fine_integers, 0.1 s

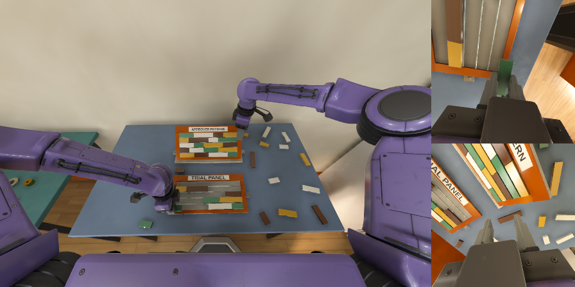R 562 -115 185, -3 0 -100, 93 -35 -3, 40. L 279 173 65, -13 0 -99, -99 -7 13, 22. Base. Head 0 52. Camera 126 0 666, 62 0 -78, 0 -100 0
56162,-11511,18526,-25699,-17733,367,4013,27887,17308,6468,22335,-20802,-1410,2203,0,0,0,6,9023

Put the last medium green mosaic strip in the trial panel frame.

59337,-15000,20229,-26378,-17039,61,4013,26711,14913,6416,21695,-21202,-1573,1393,1,0,1,5,9023
